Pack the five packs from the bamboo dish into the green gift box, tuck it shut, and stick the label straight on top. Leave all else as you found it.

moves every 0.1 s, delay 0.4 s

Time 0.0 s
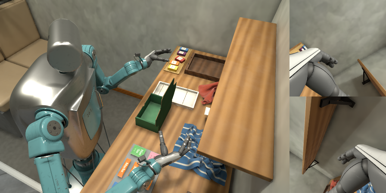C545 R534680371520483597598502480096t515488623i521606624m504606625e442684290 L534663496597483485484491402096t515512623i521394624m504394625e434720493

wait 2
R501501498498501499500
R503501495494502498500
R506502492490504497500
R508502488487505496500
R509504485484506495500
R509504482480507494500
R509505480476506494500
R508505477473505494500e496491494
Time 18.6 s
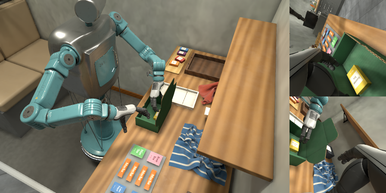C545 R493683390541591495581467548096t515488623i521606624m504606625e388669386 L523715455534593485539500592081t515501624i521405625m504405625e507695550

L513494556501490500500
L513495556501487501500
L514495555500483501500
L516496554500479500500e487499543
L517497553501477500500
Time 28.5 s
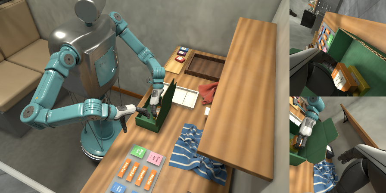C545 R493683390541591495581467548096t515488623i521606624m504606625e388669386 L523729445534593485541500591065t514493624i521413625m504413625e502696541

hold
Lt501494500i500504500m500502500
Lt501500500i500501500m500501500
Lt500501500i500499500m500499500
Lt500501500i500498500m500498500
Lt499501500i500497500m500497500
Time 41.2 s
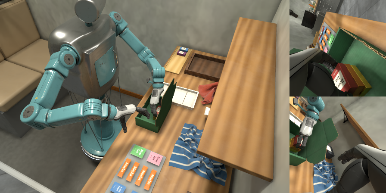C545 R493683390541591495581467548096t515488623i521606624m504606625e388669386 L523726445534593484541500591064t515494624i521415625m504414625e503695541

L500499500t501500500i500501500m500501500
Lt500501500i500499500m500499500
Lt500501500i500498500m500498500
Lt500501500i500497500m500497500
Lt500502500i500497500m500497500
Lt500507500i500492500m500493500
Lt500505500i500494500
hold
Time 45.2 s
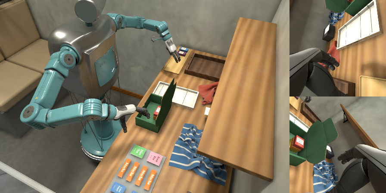C545 R493683390541591495581467548096t515488623i521606624m504606625e388669386 L555706560534592518453500588081t515502624i521406625m504405625e485675628

L521507552501481499500
L521511551501481499500
L521516550501481500500
L519518546501483500500
L516517539501485500500
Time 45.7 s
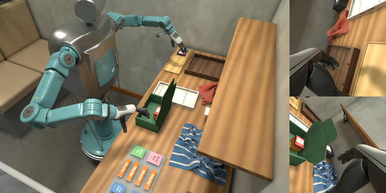C545 R493683390541591495581467548096t515488623i521606624m504606625e388669386 L565707588526592528427500568081t515502624i521406625m504405625e478677631

L512513529501489499500
L508508518501493499500
L504505510500496500500
L502502504500498500500
hold
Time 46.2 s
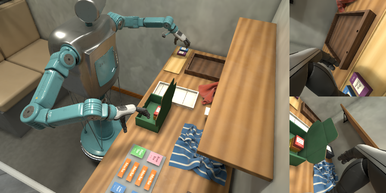C545 R493683390541591495581467548096t515488623i521606624m504606625e388669386 L573715611517592535410500545081t515502624i521406625m504405625e477679630

hold
hold
hold
L501506500
L502514499
L505525499500499500500
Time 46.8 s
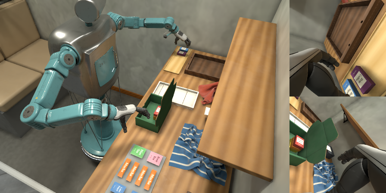C545 R493683390541591495581467548096t515488623i521606624m504606625e388669386 L574716613516592536409500541081t515502624i521406625m504405625e478680630

L506534498
L505535499500499500500
L502530499
L501521499
L500513500
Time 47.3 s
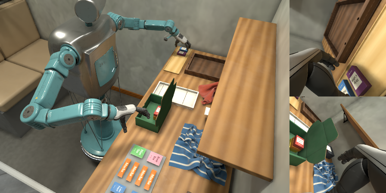C545 R493683390541591495581467548096t515488623i521606624m504606625e388669386 L576726613516592536408500540081t515502624i521406625m504405625e479683628

L500506500
hold
L500500500
hold
hold
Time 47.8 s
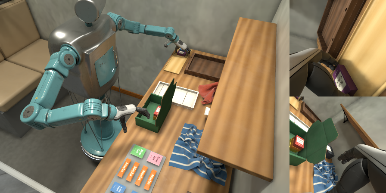C545 R493683390541591495581467548096t515488623i521606624m504606625e388669386 L577736613515592536408500540081t515502624i521406625m504405625e478688625

Lt500494500i500505500m500505500
hold
Li500505500m500505500
Lt500495500i500505500m500505500
Lt500495500i500505500m500505500
Lt500495500i500505500m500505500
Lt500498500i500501500m500501500
Lt500494500i500503500m500501500
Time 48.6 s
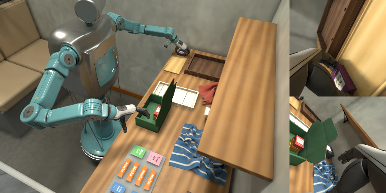C545 R493683390541591495581467548096t515488623i521606624m504606625e388669386 L577736613515592536408500540071t516496624i521411625m504410625e478688625

Lt500490500i500505500m500502500
Lt500488500i500507500m500503500
L500497500
L500493500t500488500i499508500m500505499
L500485500
L500475499
L497467492500503500500
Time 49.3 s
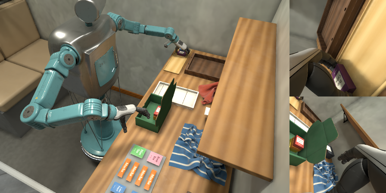C545 R493683390541591495581467548096t515488623i521606624m504606625e388669386 L577736613515592536408500540065t515493624i522413625m504413625e478688625

L491463481500508500500
L486464469500513500500
L483466461500516500500
L481470456500518501500
L480475454500519501500
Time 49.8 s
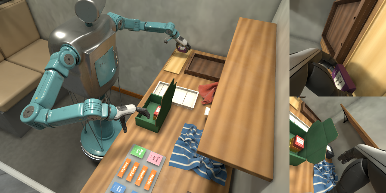C545 R493683390541591495581467548096t515488623i521606624m504606625e388669386 L575722609518592535410500544065t515493624i521414625m504413625e479682629

L479481451499519500500
L478488449499519500500
L478494448500519500500
L478499448500518500500
L478501448499518501500
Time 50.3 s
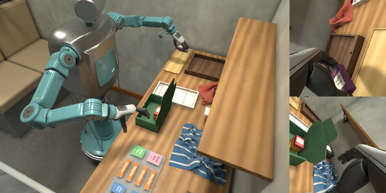C545 R493683390541591495581467548096t515488623i521606624m504606625e388669386 L566708586528592528429500570065t515493624i521414625m504413625e480676631

L478501448499518501500
L478502448499519500500
L478502447499519500500
L478502447499518500500
L479501448500518500500
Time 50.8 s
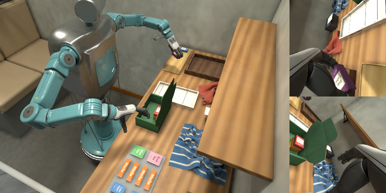C545 R493683390541591494581467548096t515488623i521606624m504606625e388669386 L555706558535592518455500589065t515493624i521414625m504413625e487674628

L478502448500518500500
L478502448500518500500
L478502448500518501500
L479501448499518501500e515517457
L479501448499518500500
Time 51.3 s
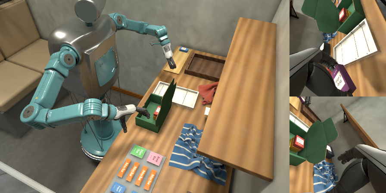C545 R493683390541591494581467548096t515488623i521606624m504606625e388669386 L544707530539592506487500599065t515493624i521414625m504413625e497686613

L478502449499517500500
L477504449500514500500
L477505449500512500500
L476505449500510500500
L475506450499508500500
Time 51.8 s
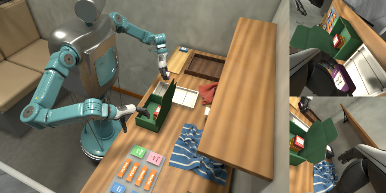C545 R493683390541591494581467548096t515488623i521606624m504606625e388669386 L533708502539592493519500598065t515493624i521414625m504413625e505693591

L474507450499506500500
L474508450499505500500
L475508452500504500500
L476507456500503500500
L481505464499503500500
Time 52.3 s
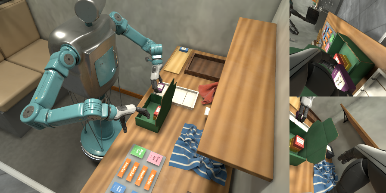C545 R493683390541591494581467548096t515488623i521606624m504606625e388669386 L521712475537592486535500594065t515493624i521414625m504413625e508697567

L487504476
L493502487
hold
hold
hold
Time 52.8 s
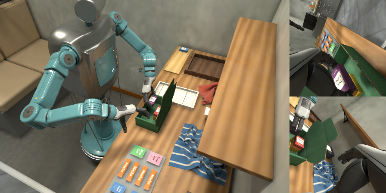C545 R493683390541591495581467548096t515488623i521606624m504606625e388669386 L511715455536592484540500591065t515493624i521414625m504413625e504697549

L501508499
L501517497
L501530496
L502538494
L502538495
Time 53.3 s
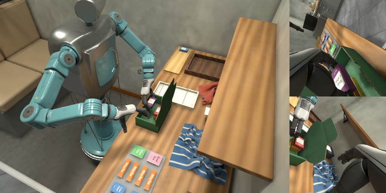C545 R493683390541591495581467548096t515488623i521606624m504606625e388669386 L510716453536592484540500591065t515493624i521414625m504413625e504697548

L502530497
L501520499
L501512499
hold
hold
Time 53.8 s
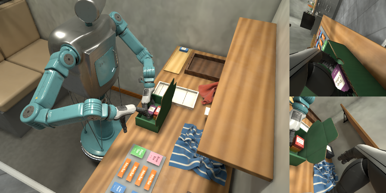C545 R493683390541591495581467548096t515488623i521606624m504606625e388669386 L511733451536592484540500591065t515493624i521414625m504413625e499702549

hold
hold
Lt500491500i500506500m500503500
Lt500497500i500502500m500501500
Lt500501500i500499500m500499500
Lt500501500i500498500m500499500
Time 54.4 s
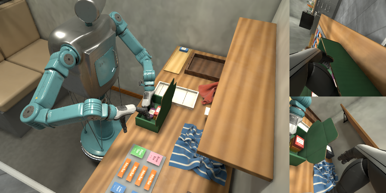C545 R493683390541591495581467548096t515488623i521606624m504606625e388669386 L511736451536592484540500591065t515493624i521414625m504413625e498703549

Lt500502500i500498500m500498500
Lt500502500i500498500m500497500
Lt500505500i500495500m500494500
Lt500506500i500494500m500494500
Lt500504500
hold
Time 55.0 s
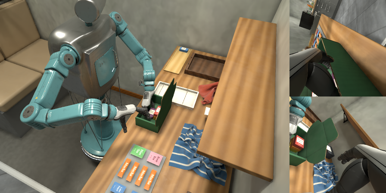C545 R493683390541591495581467548096t515488623i521606624m504606625e388669386 L511736451536592484540500591069t515496624i521412625m504411625e498703549

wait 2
L500499500
L500494500
L500487501
L499472503
L498458507
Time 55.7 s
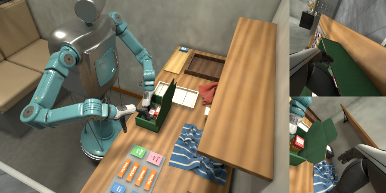C545 R493683390541591495581467548096t515488623i521606624m504606625e388669386 L511736451536592484540500591081t515501624i521406625m504405625e499703549

L503454517
L509461529501498500500e513492515
L517474540501497500500
L523485547500497501500
L527491550500496500500
